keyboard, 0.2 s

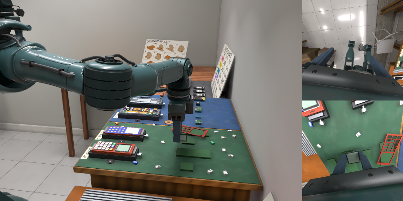R 81 375 719, 2 100 0, 18 0 98, 39. L -560 159 1051, 0 100 0, 88 0 -47, 110. Base. Camera 428, 0 34 94, 100 0 0

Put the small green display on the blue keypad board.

R> a49 w27 x3
